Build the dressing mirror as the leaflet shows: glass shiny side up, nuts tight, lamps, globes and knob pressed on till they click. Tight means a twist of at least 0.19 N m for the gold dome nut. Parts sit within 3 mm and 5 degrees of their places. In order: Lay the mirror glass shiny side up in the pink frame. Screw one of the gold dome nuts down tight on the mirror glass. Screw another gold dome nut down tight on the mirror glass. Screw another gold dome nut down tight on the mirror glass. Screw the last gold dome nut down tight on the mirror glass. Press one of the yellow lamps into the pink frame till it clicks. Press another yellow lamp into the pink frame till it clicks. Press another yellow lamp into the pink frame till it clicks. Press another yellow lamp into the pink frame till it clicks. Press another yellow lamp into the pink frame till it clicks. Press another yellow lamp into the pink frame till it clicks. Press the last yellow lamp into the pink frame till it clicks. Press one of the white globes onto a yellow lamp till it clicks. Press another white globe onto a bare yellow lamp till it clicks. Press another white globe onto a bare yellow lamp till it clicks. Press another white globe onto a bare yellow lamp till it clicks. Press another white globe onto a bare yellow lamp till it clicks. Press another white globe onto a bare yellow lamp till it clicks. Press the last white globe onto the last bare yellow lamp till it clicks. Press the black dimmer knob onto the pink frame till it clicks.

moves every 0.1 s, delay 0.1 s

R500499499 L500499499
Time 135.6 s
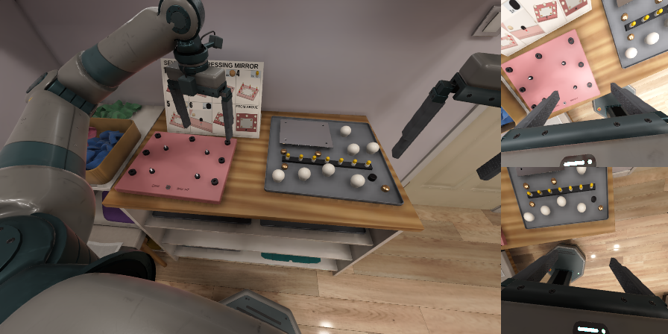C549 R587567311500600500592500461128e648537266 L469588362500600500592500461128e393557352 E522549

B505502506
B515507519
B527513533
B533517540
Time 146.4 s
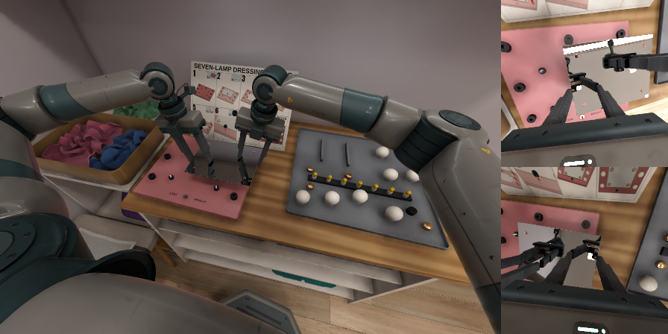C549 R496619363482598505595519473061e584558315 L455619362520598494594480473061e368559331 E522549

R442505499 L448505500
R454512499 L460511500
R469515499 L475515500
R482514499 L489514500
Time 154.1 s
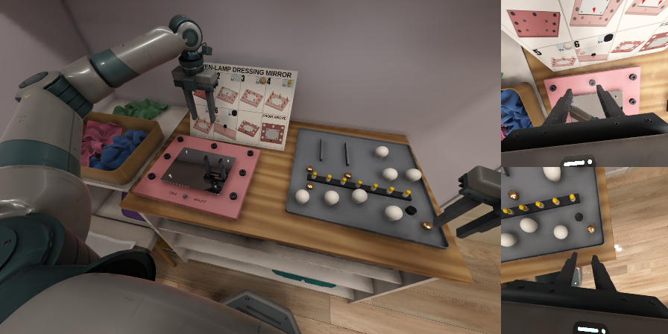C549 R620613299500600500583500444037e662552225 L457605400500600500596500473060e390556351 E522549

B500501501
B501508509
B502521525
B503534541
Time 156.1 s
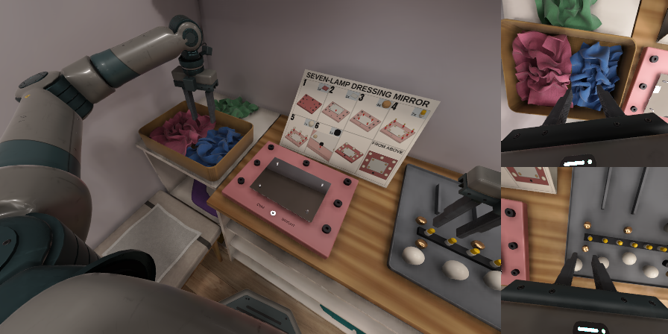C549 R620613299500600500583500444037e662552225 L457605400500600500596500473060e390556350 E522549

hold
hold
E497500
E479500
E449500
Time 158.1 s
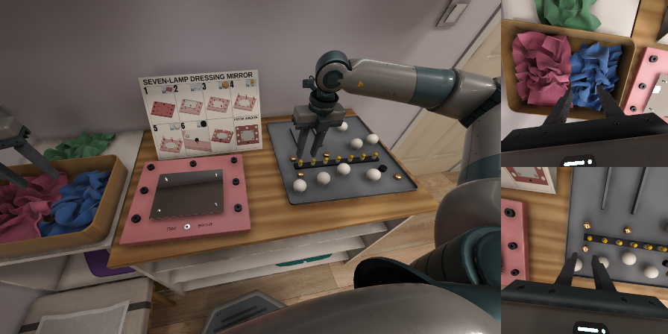C549 R546614362500600500599500512037e626552334 L357605331500600500590500543060e339556250 E481549

R503530499
R502526499
R502519498
R501510499
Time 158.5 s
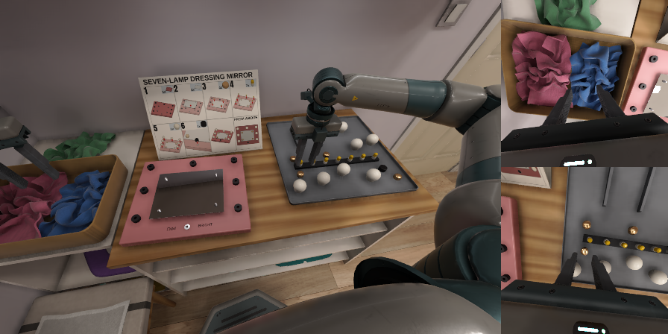C549 R546624362500600500599500512037e626556334 L357605331500600500590500543060e339556249 E481549

hold
hold
hold
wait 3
R500507499
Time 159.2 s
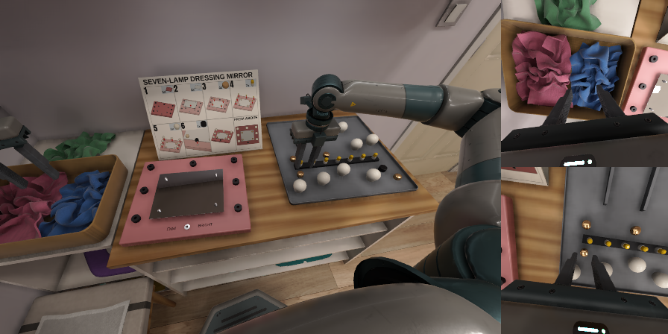C549 R546626362500600500599500512037e627557333 L357605331500600500590500543060e339556249 E481549

R500515499
R500525498
R500528498
R500525499
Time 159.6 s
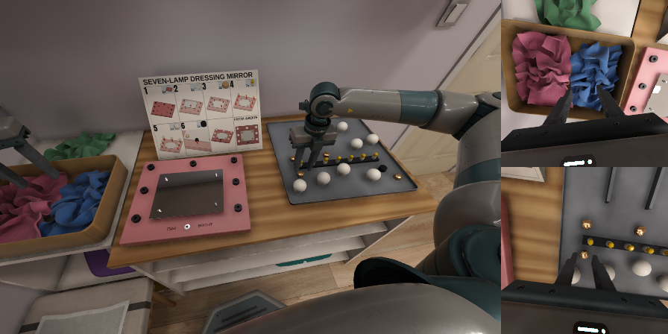C549 R546632362500600500599500512037e626559333 L357605331500600500590500543060e339556250 E481549

R500518499
hold
R500504499
hold
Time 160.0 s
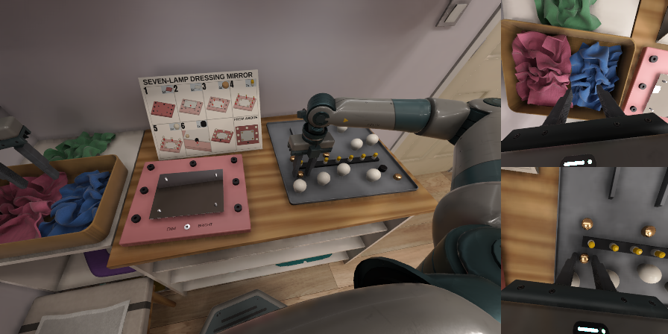C549 R546638362500600500599500512037e626562333 L357605331500600500590500543060e339556249 E481549

R500499500501500500463
hold
hold
R501499499
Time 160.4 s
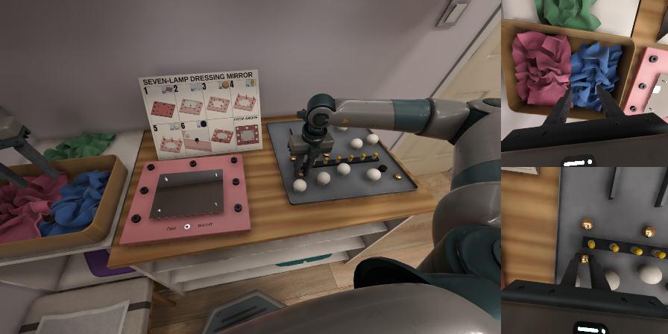C549 R546639362500600500599500512024e626562333 L357605331500600500590500543060e339556249 E481549

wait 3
R500492499
R499482499
R497467498e497486504
R493457496499499499500e494481508
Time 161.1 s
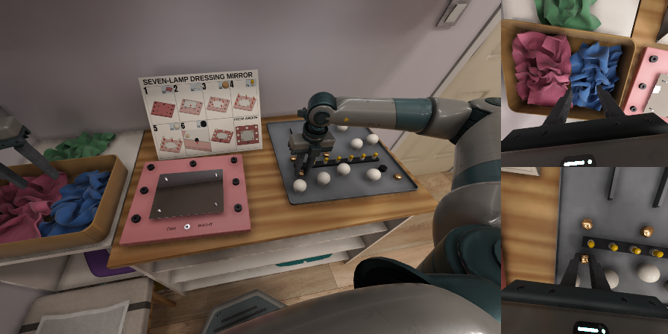C549 R546636362500600501599500512024e626561333 L357605331500600500590500543060e339556249 E481549

R485458493500496499500
R475467490500492499500
R462480486500488500500
R452490482499484500500
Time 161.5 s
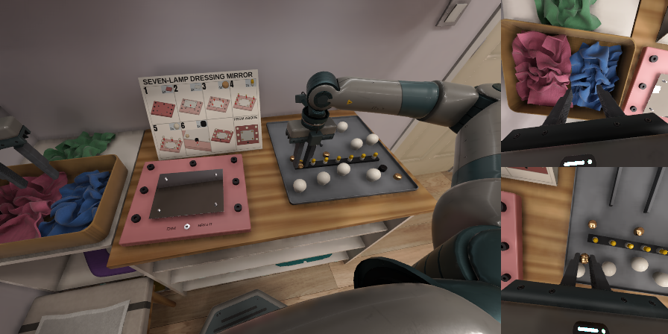C549 R542623360501600501599499516024e623556337 L357604331500600500590500543060e339556250 E481549

R444497479499482500500
R440499477500481500500
R438499476500482501500e440502531
R439499476500482501500e437500528
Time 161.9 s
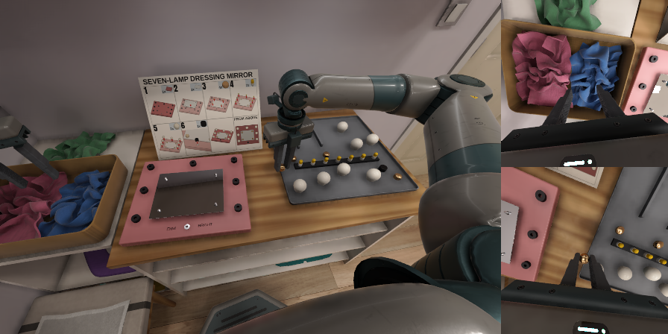C549 R523620354501600500593499536024e607556348 L357604331500600500590500543060e339556249 E481549

R439499477500482501500
R439499477500481501500
R438499477500481501500
R438499477500481500500
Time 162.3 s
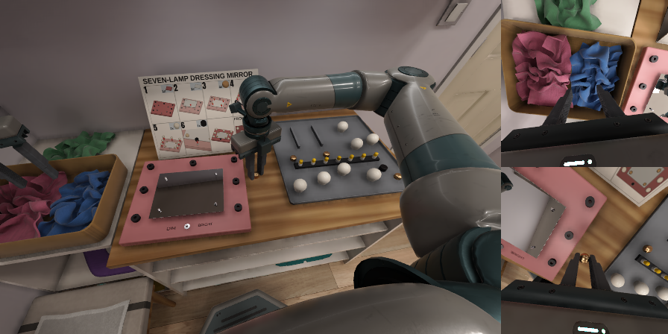C549 R501620346501600500583499556024e585556357 L357604331500600500590500543060e339556249 E481549

R438499476500481500500
R439499476500481501500
R439499477500482501500
R439499477500482501500
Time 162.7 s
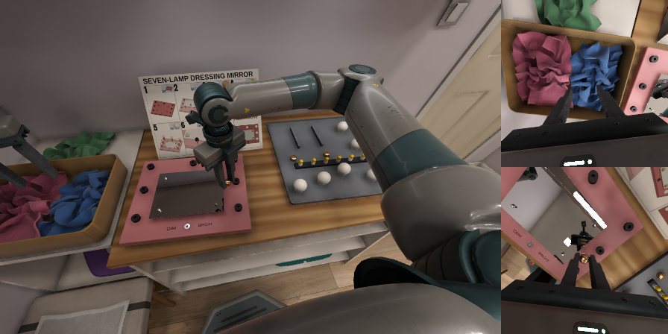C549 R479620338501600500568499574024e560557361 L357604331500600500590500543060e339556249 E481549

R440500477500481501500
R442500478500480501500
R447500480500480501500
R452500482500480501500
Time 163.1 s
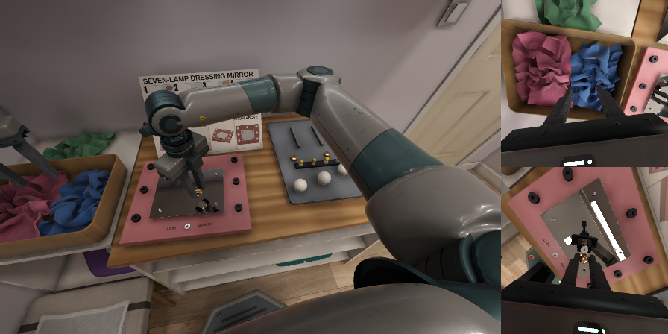C549 R458620331501600500549500587024e536557360 L357604331500600500590500543060e339556249 E481549

R458501484500482501500
R461502485500485501500
R465503486501490501500
R469505487
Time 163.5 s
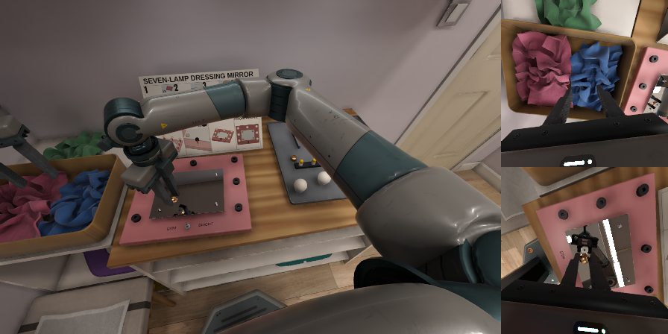C549 R441621325501600500528500596024e520557356 L357604331500600500590500543060e340556250 E481549

R477506491
R486506494500500501500
R494503497
hold
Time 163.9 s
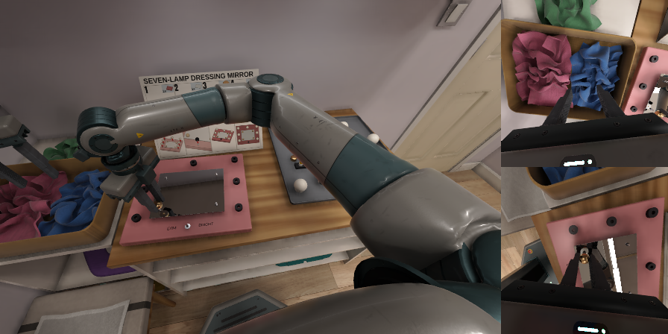C549 R432623322501600500524499597024e511558352 L357604331500600500590500543060e340556250 E481549

hold
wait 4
R502499500
hold
hold
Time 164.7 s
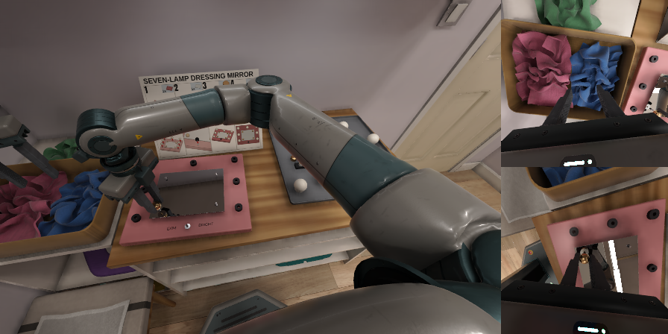C549 R431624322500600500524500597024e511558352 L357604331500600500590500543060e340556250 E481549

hold
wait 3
R501503500
R501507500
R501509500
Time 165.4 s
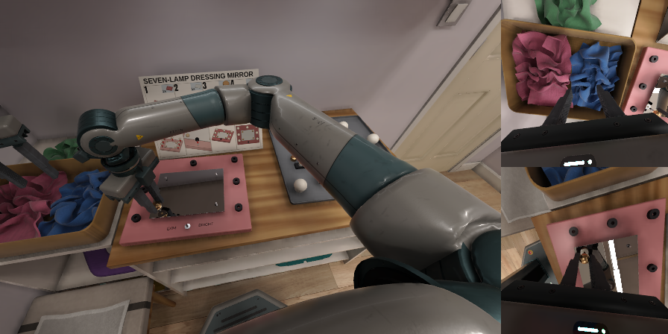C549 R432624322500600500524500597024e511559352 L357604331500600500590500543060e340556250 E481549

R501508500
R501507499
R501505499
R501503499
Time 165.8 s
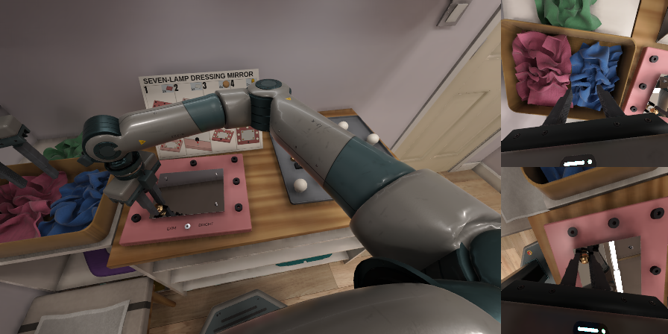C549 R431628322500600500524500597024e511561352 L357604331500600500590500543060e340556250 E481549

hold
hold
R501500500500523500500
R501500500500546500500
R501500500500562500500
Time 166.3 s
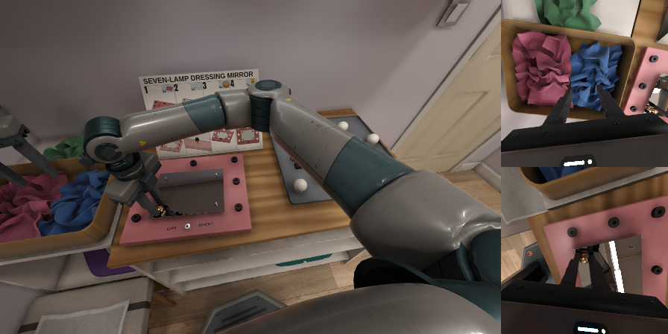C549 R431628322500600500530500595024e511561352 L357604331500600500590500543060e340556250 E481549

R501500500500567500500
R501500500500568500500
R501500500500568500500
R501500500501568500500
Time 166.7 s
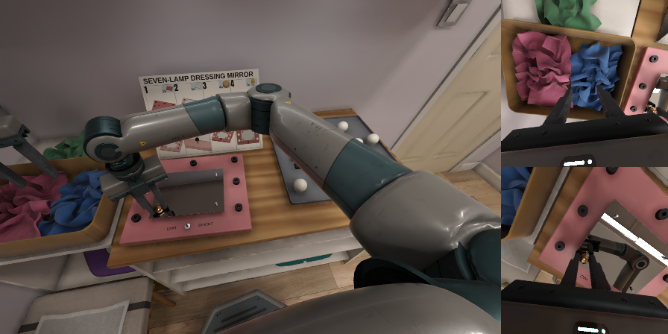C549 R431628322500600500588500547024e511563352 L357604331500600500590500543060e340556250 E481549

R501500500501568500500
R501500500500568500500
R501500499500567500500
R501500499500567500500e499512497
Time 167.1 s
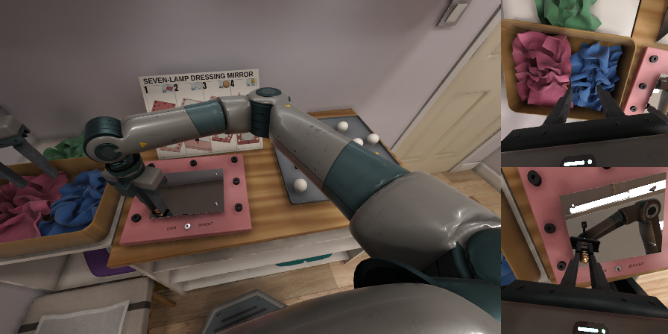C549 R431628322500600500594500467024e511565351 L357604331500600500590500543060e340556250 E481549

R501500500500568500500
R501500500500568500500
R501500500500568500500
R501500500500568500500e499516496
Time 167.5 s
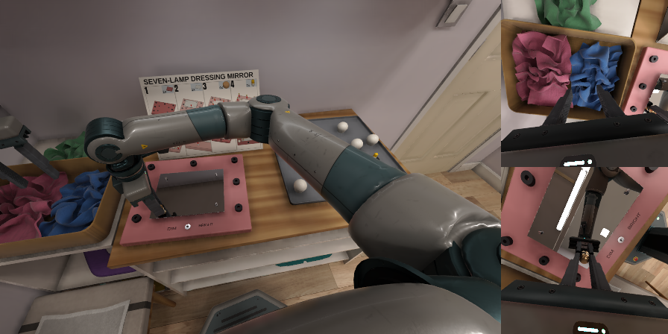C549 R431629322500600500540500408024e511570350 L357605331500600500590500543060e340556250 E481549

R501500500500568500500
R501500500501567500500
R501500500501567500500
R501500500500567500500
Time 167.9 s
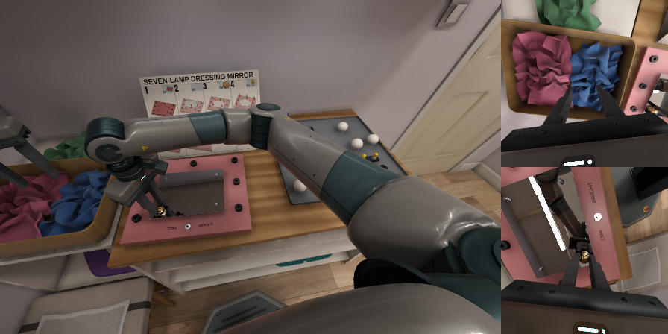C549 R431629322500600500459500409024e511574349 L357605331500600500590500543060e340556250 E481549

R501500500500568500500
R501500500501568500500e498519493
R501500500501568500500
R501500500500568500500
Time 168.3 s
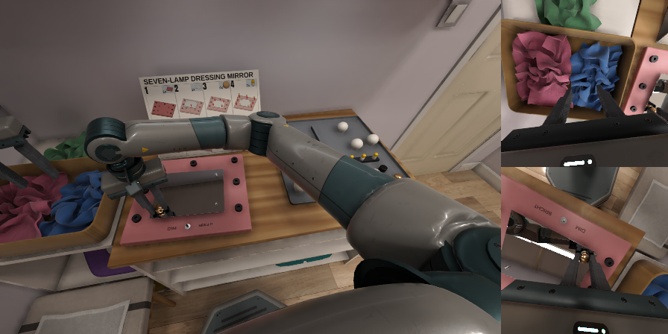C549 R431629322500600500405500468024e510579348 L357605331500600500590500543060e340556250 E481549

R501500500500568500500
R501500500500567500500
R501500500500564500500
R501500500500545500500
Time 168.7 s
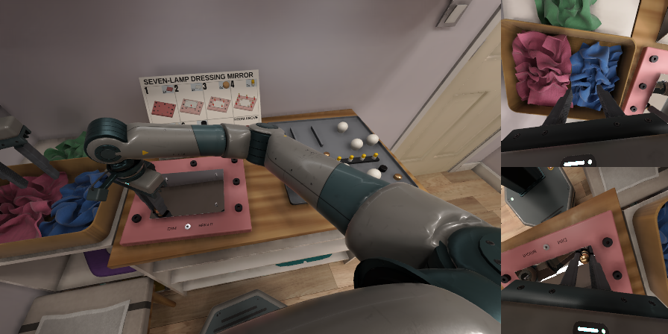C549 R431629322500600500412500547024e509586345 L357605331500600500590500543060e340556250 E481549

hold
hold
hold
hold
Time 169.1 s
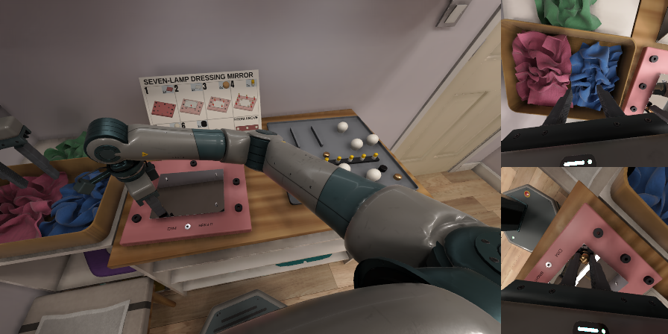C549 R431629322500600500437500578024e509589343 L357605331500600500590500543060e340556250 E481549

R501500500500500500515
R501500500500500500509
hold
hold
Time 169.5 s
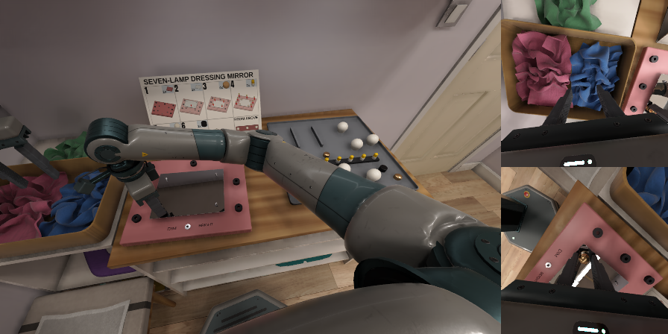C549 R431629322500600500437500578033e509589343 L357605331500600500590500543060e340556250 E481549

R502499499500498500500
R502498499500492500500e500492503
R501498499500482500500e501479509
R501497499500465500500e505454519
